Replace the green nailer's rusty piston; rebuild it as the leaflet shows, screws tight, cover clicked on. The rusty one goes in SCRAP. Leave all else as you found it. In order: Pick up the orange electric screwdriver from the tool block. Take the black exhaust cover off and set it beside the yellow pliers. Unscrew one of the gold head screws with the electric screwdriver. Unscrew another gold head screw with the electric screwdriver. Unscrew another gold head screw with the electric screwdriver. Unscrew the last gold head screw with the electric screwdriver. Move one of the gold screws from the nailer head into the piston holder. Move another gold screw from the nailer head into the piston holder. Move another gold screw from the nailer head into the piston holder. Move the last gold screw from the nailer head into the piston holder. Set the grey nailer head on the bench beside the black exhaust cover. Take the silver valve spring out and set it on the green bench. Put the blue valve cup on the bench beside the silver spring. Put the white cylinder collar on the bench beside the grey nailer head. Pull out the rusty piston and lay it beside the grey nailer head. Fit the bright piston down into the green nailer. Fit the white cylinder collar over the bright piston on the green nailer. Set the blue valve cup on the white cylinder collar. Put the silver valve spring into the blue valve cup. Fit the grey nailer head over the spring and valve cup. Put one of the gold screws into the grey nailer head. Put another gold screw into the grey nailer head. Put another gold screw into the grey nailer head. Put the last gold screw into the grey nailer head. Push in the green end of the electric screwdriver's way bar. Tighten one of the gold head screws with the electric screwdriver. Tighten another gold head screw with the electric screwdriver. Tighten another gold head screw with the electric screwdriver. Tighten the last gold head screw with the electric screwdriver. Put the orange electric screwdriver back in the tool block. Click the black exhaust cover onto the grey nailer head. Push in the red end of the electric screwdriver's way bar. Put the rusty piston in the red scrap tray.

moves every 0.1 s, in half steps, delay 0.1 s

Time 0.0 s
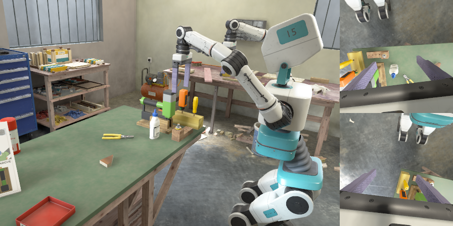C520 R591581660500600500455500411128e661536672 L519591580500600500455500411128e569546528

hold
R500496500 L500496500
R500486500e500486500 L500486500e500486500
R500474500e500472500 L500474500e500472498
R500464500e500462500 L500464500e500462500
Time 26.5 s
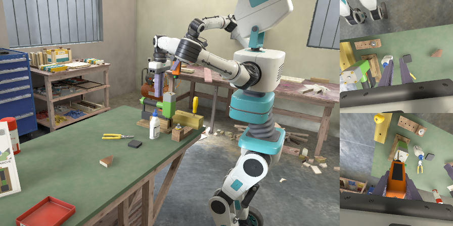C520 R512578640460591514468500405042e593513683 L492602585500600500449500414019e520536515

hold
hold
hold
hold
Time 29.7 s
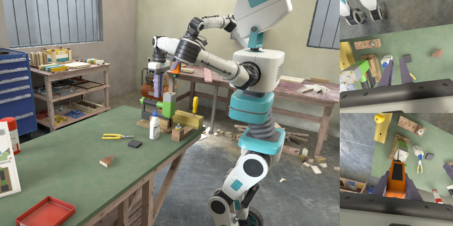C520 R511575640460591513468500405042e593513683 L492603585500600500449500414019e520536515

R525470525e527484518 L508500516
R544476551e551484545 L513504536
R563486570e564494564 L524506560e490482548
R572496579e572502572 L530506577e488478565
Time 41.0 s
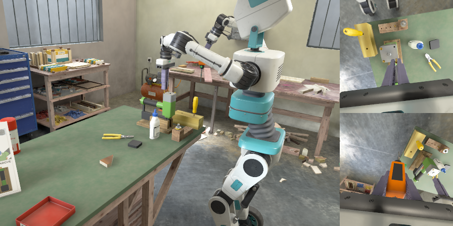C520 R553570687460591513468500405042e642524719 L499605636500600500448500415008e516533562

L526436487
L549458475e513462472
L564500467e505476464
L572542465e496496462
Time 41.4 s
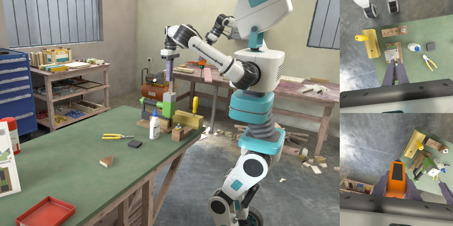C520 R553570687460591513468500405042e642524719 L507593632499600501448500415008e519526559

L570564466
L568568466
L566570469
L559576473
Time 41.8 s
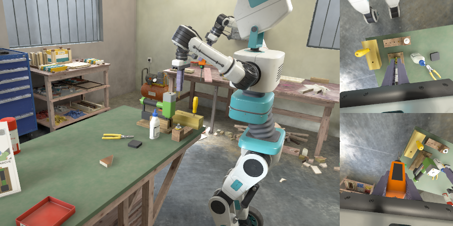C520 R553570687460591513468500405042e642524719 L524609624499600501448500415008e517527550

L542586479e492518508
L526594487
L513598495
L506598499
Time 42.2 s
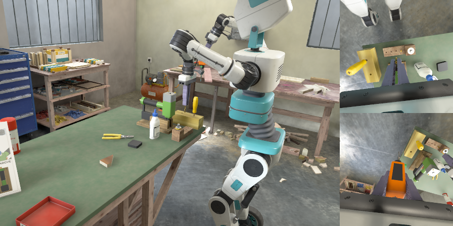C520 R553570687460591513468500405042e642524719 L530630621500600500448500415008e514533553

L502590500
L500578500e492534527
L498562500
L500548500
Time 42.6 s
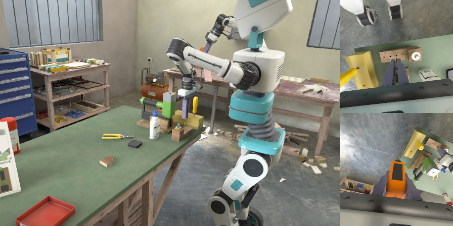C520 R553570687460591513468500405042e642524719 L531646621500600500448500415008e512540558

L500536498
L500526500
L500514500
hold
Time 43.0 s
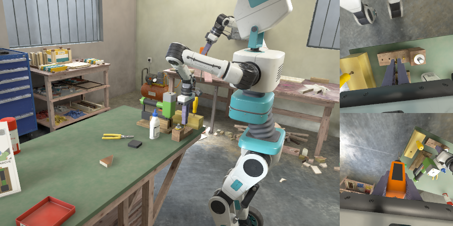C520 R553570687460591513468500405042e642524719 L531653621500600500448500415008e511545560

hold
L500510500
L500522500
L500528500
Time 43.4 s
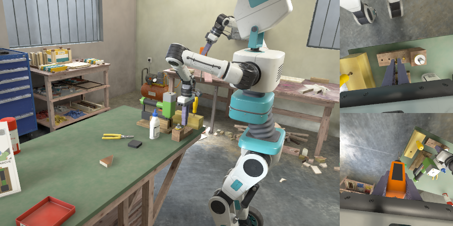C520 R553570687460591513468500405042e642524719 L531655621500600500448500414008e511546561

L500526500500500500510
L500516500
L500504500
hold
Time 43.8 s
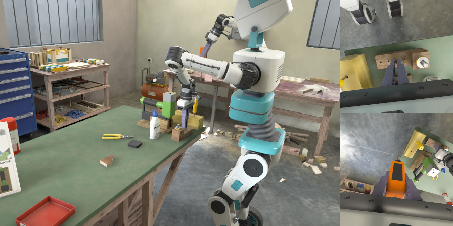C520 R553570687460591513468500405042e642524719 L531660621500600500448500414018e511549562

L500498500
L500484500
L498466500
L493440506
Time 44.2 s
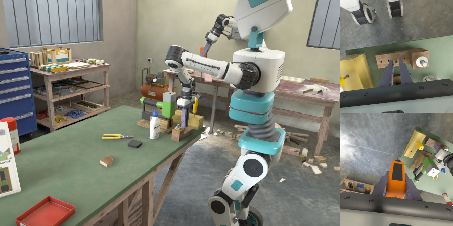C520 R553570687460591513468500405042e642524719 L531657621500600500448500414018e511548562

L488418511e508456483
L482408517e511452487
L477408522
L475408525
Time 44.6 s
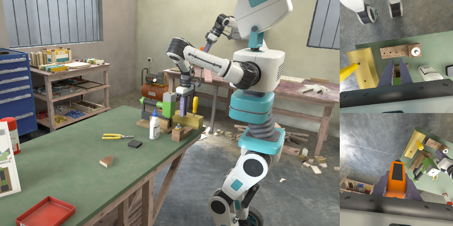C520 R553570687460591513468500405042e642523719 L527639624500600500448500414018e513540558

L475408525
L473408525
L472410526e517466508
L467418533
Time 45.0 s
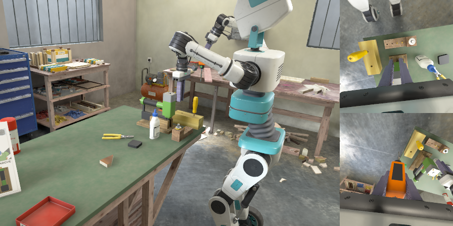C520 R553570687460591513468500405042e642523719 L521619629500600500448501414018e515533557

L457430542
L444456554
L439484559
L452508547
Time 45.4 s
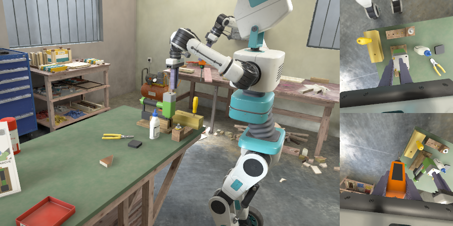C520 R553570687460591514468500405042e642523719 L511605640501600500448500415018e518530563

L470518528
L486514512
hold
L500502500500500502500
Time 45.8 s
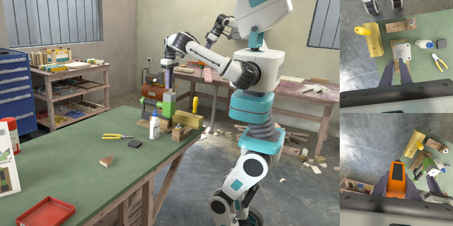C520 R553570687460591513468500405042e642523719 L505608645501600500448500415018e518534571

hold
L500502500
L500514500
L500528498
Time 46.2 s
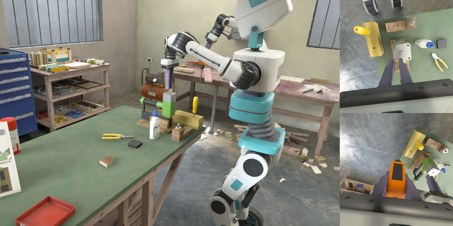C520 R553570687460591513468500405042e642523719 L505608645500600500448500415018e518534571

L500522498
hold
hold
L500500500500500500497
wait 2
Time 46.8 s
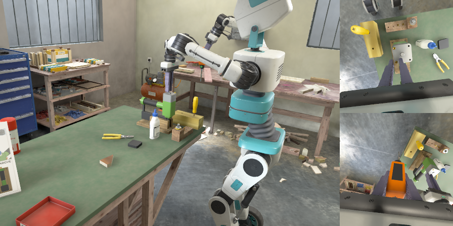C520 R553570687460591513468500405042e642523719 L505612645500600500448500414018e517536571

hold
L502498500500500500497
hold
L500500500500500500497
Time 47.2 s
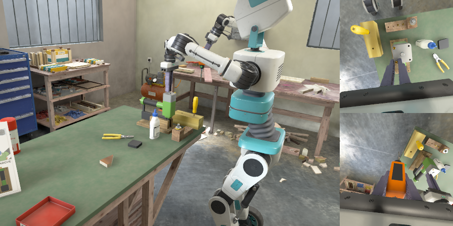C520 R553570687460591513468500405042e642523719 L505612645500600500448500414012e517536571

hold
L500500500500500500497
hold
hold
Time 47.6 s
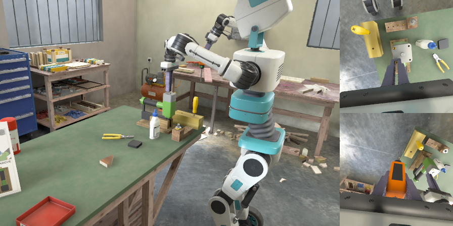C520 R553570687460591513468500405042e642523719 L505612645500600500448500414007e517536571

hold
L500476500
L500448500e513474501
L500430500e516466500
L503424497
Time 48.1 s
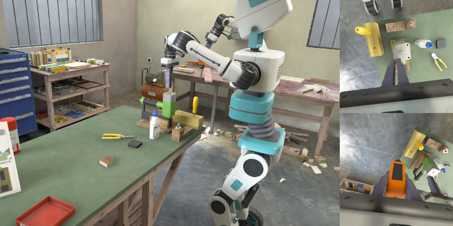C520 R553570687460591513468500405042e642524719 L505605645500600500448500415007e519533571

L523436484
L546458470
L560500462
L566540458
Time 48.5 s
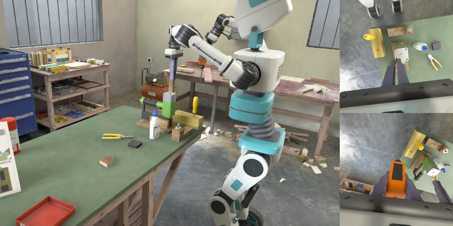C520 R553570687460591513468500405042e642524719 L512593641500600500448500415007e521526567

L565564456e493498463
L563570457
L560570462
L555576465
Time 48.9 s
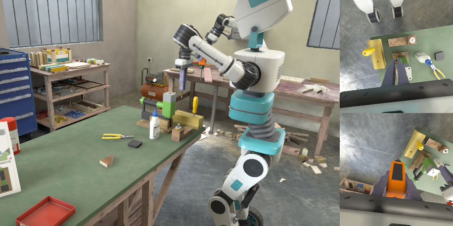C520 R553570687460591513468500405042e642524719 L526607632499600500448500414007e519525559

L541584473
L525594483e487528516
L511598493e488534526
L504598499e486544526
